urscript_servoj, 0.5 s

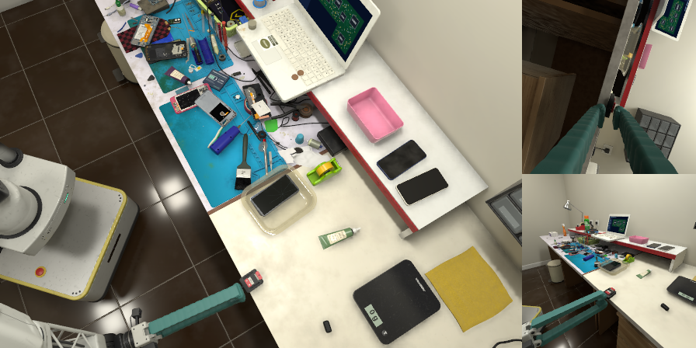R joints 29 45 124 -68 -87 -90, 972 -70 9, 78 63 2, -13 12 98, 18. Torso joints 165. Camera 1048 -115 1179, -8 35 -93, 96 27 1
servoj([0.5047, 0.7827, 2.1647, -1.1888, -1.5220, -1.5654])
rq_move(231)
set_torso([0.165])

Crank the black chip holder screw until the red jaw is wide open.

servoj([0.5098, 0.7387, 2.1438, -1.2488, -1.4128, -0.7557])
